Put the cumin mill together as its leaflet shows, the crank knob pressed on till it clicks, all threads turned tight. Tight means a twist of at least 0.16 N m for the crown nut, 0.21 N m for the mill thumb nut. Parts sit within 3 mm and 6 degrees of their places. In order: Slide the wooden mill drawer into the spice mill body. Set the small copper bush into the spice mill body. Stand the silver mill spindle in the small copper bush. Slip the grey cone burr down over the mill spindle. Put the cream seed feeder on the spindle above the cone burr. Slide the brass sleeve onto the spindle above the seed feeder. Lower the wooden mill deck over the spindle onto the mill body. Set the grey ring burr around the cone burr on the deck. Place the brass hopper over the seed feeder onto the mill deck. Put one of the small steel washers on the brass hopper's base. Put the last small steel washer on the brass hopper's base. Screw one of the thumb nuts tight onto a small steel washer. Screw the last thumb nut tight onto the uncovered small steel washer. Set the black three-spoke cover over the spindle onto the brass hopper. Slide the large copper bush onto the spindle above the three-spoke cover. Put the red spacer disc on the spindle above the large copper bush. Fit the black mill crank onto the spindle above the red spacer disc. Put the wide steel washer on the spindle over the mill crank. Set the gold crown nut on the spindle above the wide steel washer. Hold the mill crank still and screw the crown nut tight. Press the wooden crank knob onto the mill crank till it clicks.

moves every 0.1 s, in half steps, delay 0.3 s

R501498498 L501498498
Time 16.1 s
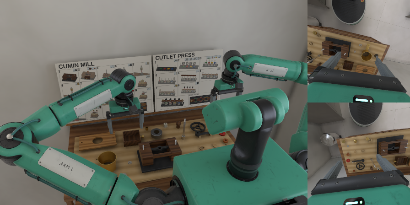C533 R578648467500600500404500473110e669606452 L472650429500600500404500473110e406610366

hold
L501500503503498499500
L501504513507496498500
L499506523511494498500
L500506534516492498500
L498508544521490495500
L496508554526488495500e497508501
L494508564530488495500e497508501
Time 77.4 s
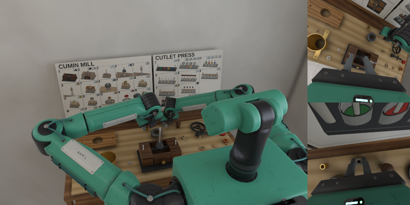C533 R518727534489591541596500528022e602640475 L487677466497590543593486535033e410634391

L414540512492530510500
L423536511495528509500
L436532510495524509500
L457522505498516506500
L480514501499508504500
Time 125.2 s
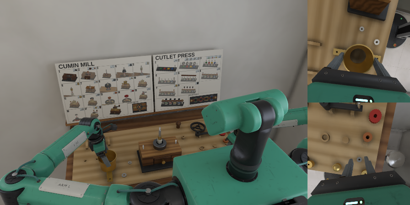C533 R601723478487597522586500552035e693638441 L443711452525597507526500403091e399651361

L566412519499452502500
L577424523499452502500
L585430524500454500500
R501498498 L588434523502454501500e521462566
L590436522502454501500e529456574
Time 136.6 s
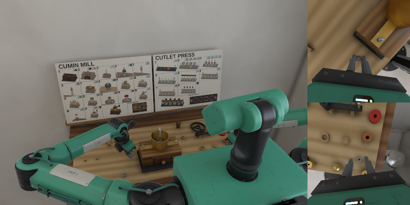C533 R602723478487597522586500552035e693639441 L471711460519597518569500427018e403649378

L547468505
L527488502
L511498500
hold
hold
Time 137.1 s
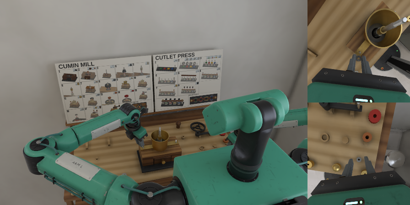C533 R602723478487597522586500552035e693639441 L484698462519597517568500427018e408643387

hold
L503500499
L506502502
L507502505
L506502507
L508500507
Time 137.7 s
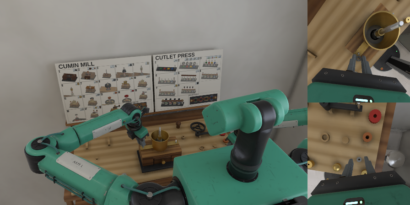C533 R602723478487597522586500552035e693639441 L485699463519597517568500427018e408643388

L507502505502500501500
L504506501
L501510498
L499510497
L499510497
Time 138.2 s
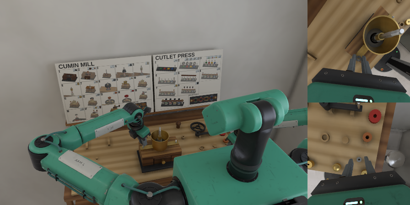C533 R602723478487597522586500552035e693639441 L486700465519597518568500427018e409643390

L501510498
L501512498
L501516498
L501512498
L501510498
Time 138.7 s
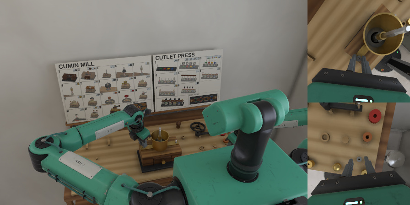C533 R602723478487597522586500552035e693639441 L486703464519597518568500427018e409645391

L501510498
L501508498
hold
hold
L501498498
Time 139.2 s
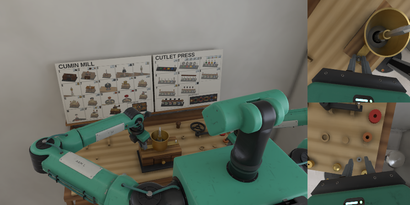C533 R602723478487597522586500552035e693639441 L486705464519597518569500427018e409646391

hold
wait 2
L501500498500500500512
hold
hold
L498500499
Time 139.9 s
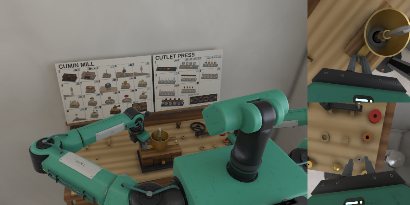C533 R602723478487597522586500552035e693639441 L486705464519597518568500427018e409646391

R499504497
R499516497
R501526498 L497492497
R501526498 L494476493
R500520496 L484464481500494500500
R500514496 L461468452500478500500
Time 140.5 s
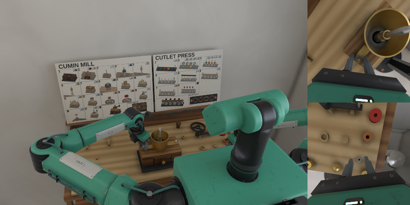C533 R602725478487597522586500552035e693640441 L487705464519597518568500427030e409646391

R499508497 L438476427500466500510
L428482414500460500500
R499506497500500500465 L426484413500458500500
L428484414499456502500
L427482412499456502500e481494383
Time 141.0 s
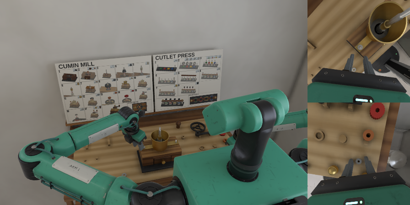C533 R602729478487597522586500552035e692641442 L477698453515597521580500440040e402644373

L429482412500458500500
L430484415500460500500
L434484421497462501500
L446488434497468501500
L464496456499478502500
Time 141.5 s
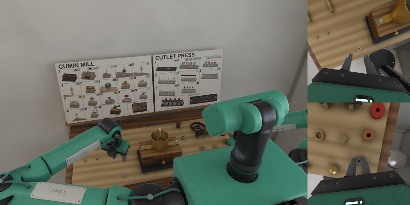C533 R602729478487597522586500552018e692642442 L457694430506596526597500476040e397644340

L482502476500488500500
L493502491
hold
hold
L503498499
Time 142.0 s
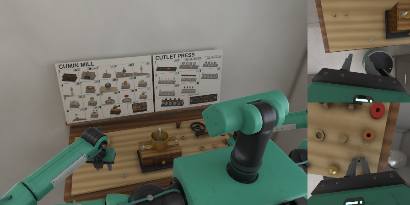C533 R602729478487597522586500552018e692642442 L447693418501596527600500496040e398646325

hold
R501504498
R496494499
R492478499
R465464495e475478525
R433460489e451472549
R412462489e430472565
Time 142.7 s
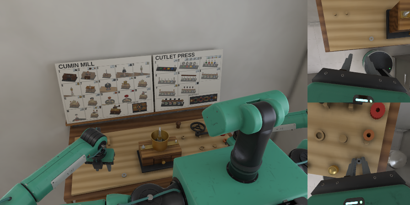C533 R601729478487597522586500552018e692641442 L447693418501597526600500497040e398646325

R404462488e414474567
R402462488e409472563
R404460488e407474556
R404460488e408476550
R404460488e405476545
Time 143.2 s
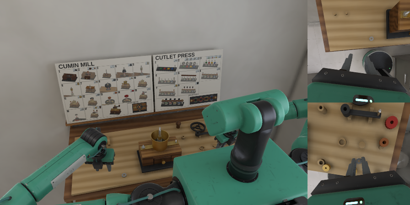C533 R581718476487597522586500552018e673634458 L447693418501597526600500497040e398646325

R404462488e406478538
R404462488e400476532
R402462488e402476526
R404460488e402478520
R412464489
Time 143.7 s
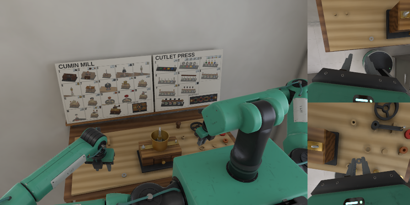C533 R555709474487597522586500551018e648627469 L447693418501597526600500497040e398646325

R423468489
R447482492
R472496495
R490502498
hold
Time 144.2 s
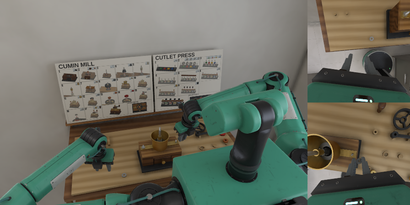C533 R531700472487597522586500552018e627622473 L446693418501597526600500497040e398646325

hold
hold
hold
hold
hold
R504498500
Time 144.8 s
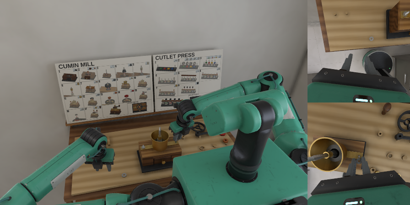C533 R529700472487597522586500552018e625623473 L447693418501596526600500497040e398646325

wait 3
R503500499
R499500502
R497500507
R496500509
R496502509
R498504506
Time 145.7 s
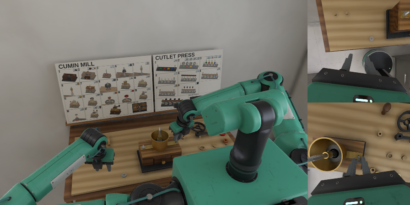C533 R529700472487597522586500552018e625623473 L447693418501596526600500497040e398646325

R501506503
R503508499
R503510499
R503512499
R503510499
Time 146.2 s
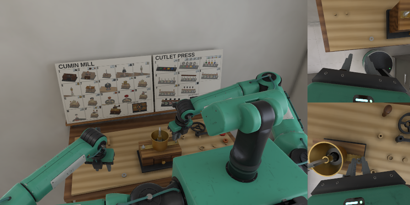C533 R528701474487597522586500552018e624624473 L447693418501596526600500497040e398646325

R503510499
R503510499
R503510499
R501508498e496498500
R501510498
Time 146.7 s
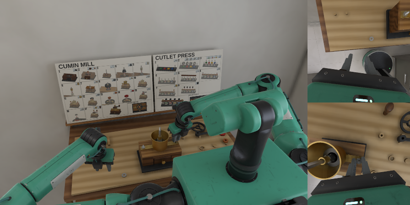C533 R528705474487597522586500552018e624626474 L447693418501596526600500497040e398646325

R503506499
R503502499
hold
hold
R503502499500500500512
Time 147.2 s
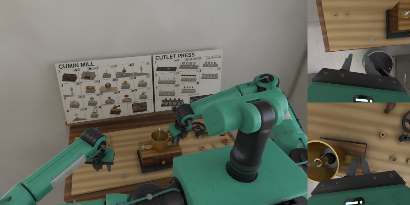C533 R527707474487597522586500552018e623626474 L447693418501596526600500497040e398646325

hold
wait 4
R503494497
R505476493
R517464485498496499500
R550476470495484496500
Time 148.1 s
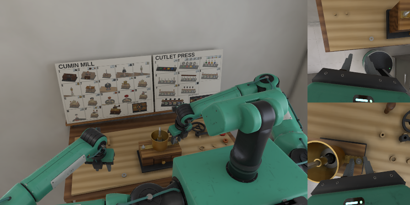C533 R528707474487597522586500551030e623626474 L447693418501596526600500497040e398646325

R583498457490474492514
R601508451487468490500
R604514448485464488500
R601526449486462486500e573510483
R588542455487462484500
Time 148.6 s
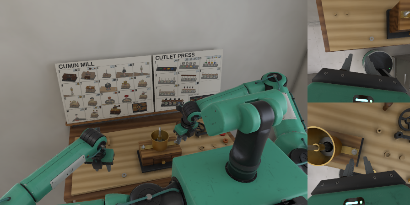C533 R537703469488598517580499560040e632624472 L446693418501596526600500497040e398646325

R558560471489466485500
R532570484492472488500
R513558494495482492500
R503538497498490495500
R501516498
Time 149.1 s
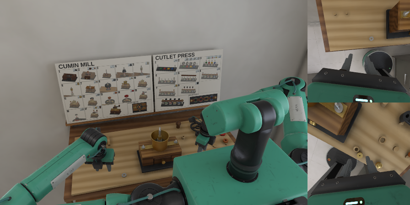C533 R560714457497600502554500584044e648631470 L447693418501596526600500497040e398646325

hold
hold
hold
R503518499
R504536500
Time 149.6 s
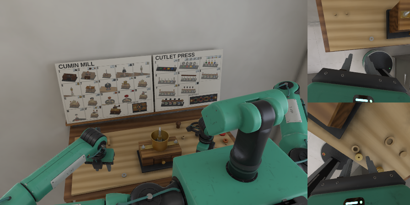C533 R561721457500600500548500588044e647634471 L447693418501596526600500497040e398646325

R504538500e494520504
R503530499e494510504
R501516498
hold
hold
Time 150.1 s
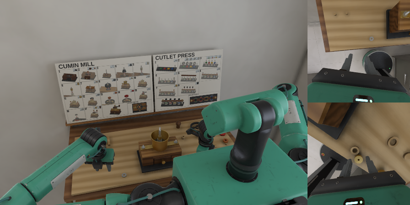C533 R561727457500600500548500588044e646637471 L447693418501597526600500497040e398646325

R503498499500500500460
R503498499500500500460
R503500499500500500460
hold
hold
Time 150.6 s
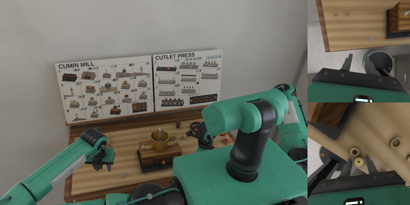C533 R561729457500600500548500588040e645638472 L447693418501596526600500497040e398646325

hold
R503478499500498500500
R503454499500494500500
R503426499499488502500
R501406498500482500500
R494394500500478500500e505444487
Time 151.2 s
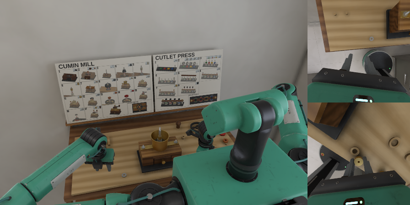C533 R561725457500600500547500588027e646635471 L447693418501597526600500497040e398646325

R483394500500476500500e494442489
R463400503498474499500e472448495
R440412505498474499500
R422430508500474500500
R410442510502476501500
